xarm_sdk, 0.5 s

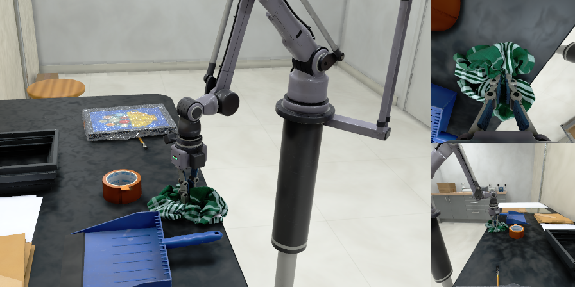R 391 -133 744, 1 0 -100, -93 36 -1, 6. Camera 1316 509 1431, -77 -47 -43, -54 84 4
arm.set_servo_cartesian([390.9, -133.4, 744.5, -179.6, -0.1, -110.9])
arm.set_gripper_position(51)

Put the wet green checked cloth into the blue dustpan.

arm.set_servo_cartesian([394.9, -197.2, 738.6, -180.3, -0.1, -111.4])
arm.set_gripper_position(35)
